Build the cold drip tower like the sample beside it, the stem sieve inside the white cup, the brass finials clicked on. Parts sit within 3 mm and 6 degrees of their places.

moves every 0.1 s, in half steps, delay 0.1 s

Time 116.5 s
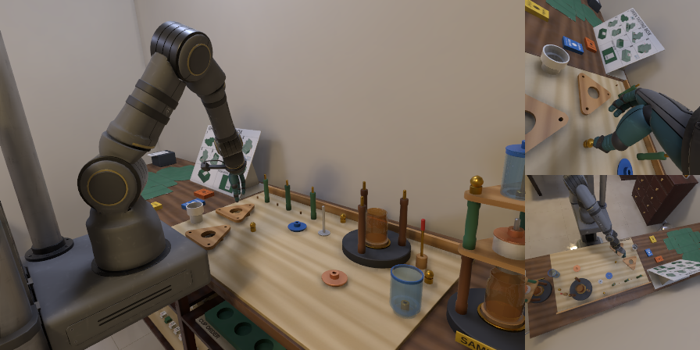C517 R474589490501600500511500599048t512509605i518570605m503570605e465488408

R391570499500462500500
R407560498500468500500
R429546497500476500500
R451534498500482500500
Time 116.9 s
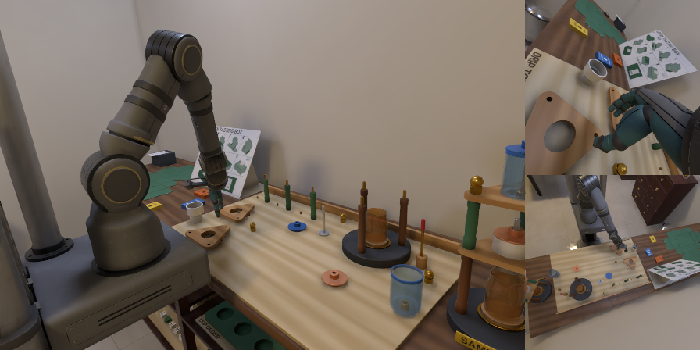C517 R454601490500600500488500599048t512509605i518570605m503570605e458488421

R470520498
hold
hold
hold
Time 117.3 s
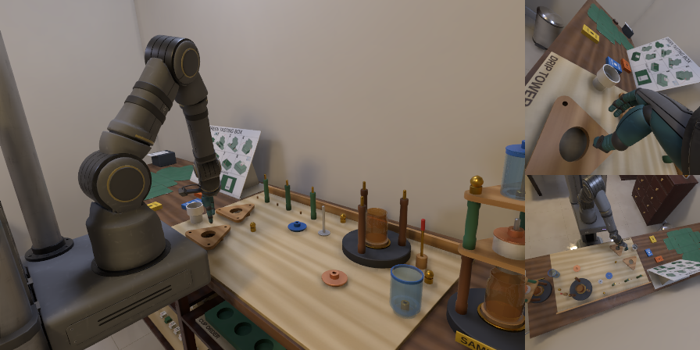C517 R450605490500600500482500598048t512509605i518570605m503570605e456490426

hold
R496510498t500503500i500497500m500497500
R492522499t500505500i500495500m500495500
R488534497i500495500
R486538498t500505500i500495500m500495500
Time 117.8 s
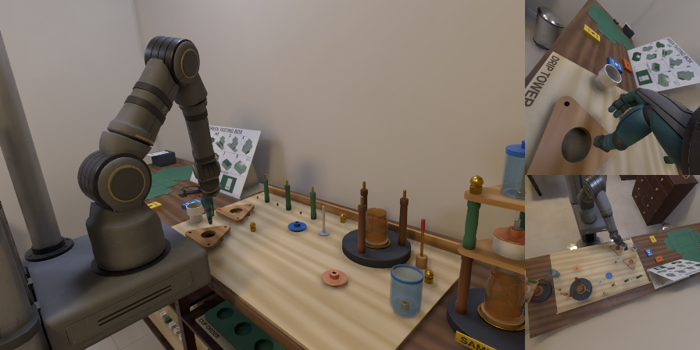C517 R449606490500600500482500598044t512511605i518567605m503567605e455490427

R488540497t500504500i500495500m500495500
R490538498t500504500i500495500m500495500
R493534497t500504500i500495500m500495500
R495528498t500504500i500495500m500495500
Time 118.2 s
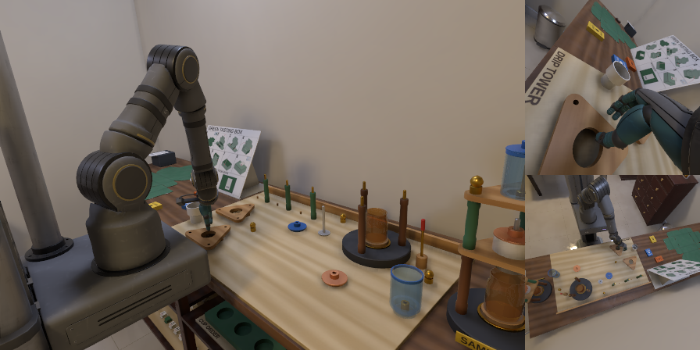C517 R447612490500600500482500598033t513516605i518561605m503561605e454494433

Rt500505500i500495500m500495500
Rt500505500i500495500m500495500
Rt500505500i500495500m500495500
Rt500502500i500498500m501500500
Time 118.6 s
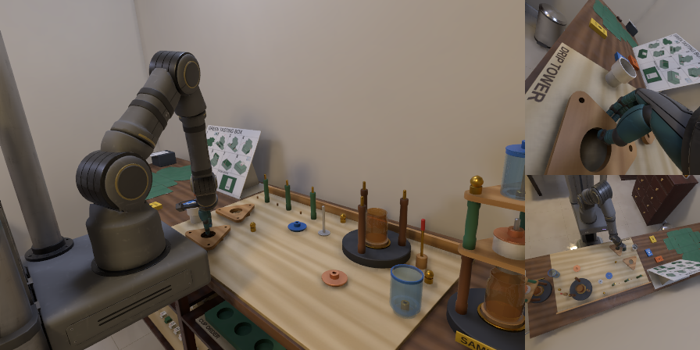C517 R446616489500600500482500598024t513520605i518556605m503556605e453496436

Rt501508498i500496499m500499499
R501502498t501513496i500493497m500497498
R501498498t501514496i500492497m500496498
R503486499t501514496i499491497m500495498
R506470501500502500500
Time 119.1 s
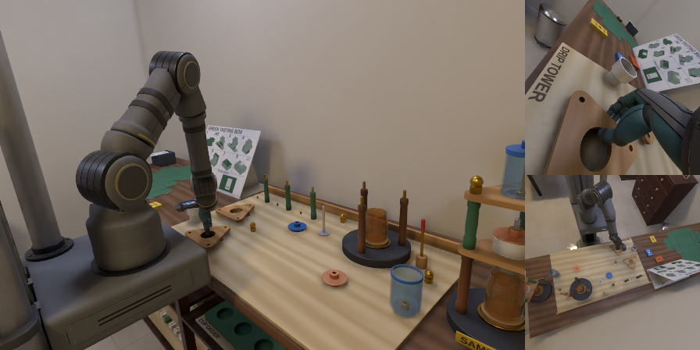C517 R446616489500600500482500598021t513522604i518555605m503555605e453496436

R526450501500508500500
R552436501500516500500t501513497
R582424504500522500500
R604418503500526500500
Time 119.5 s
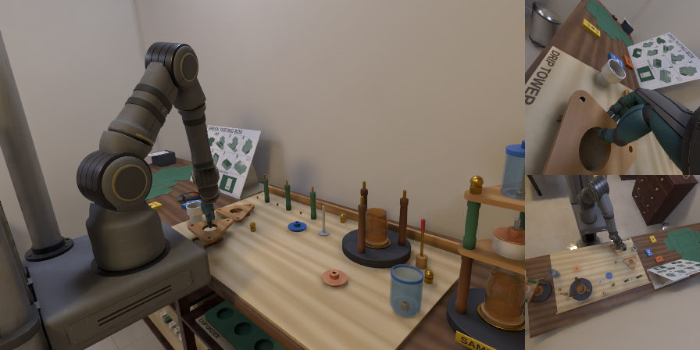C517 R450608490500600500486500599021t513522604i517555605m503555605e454492431

R620418501500528500500
R629420501500528500500
R636420499500530500500
R642416500503530499500
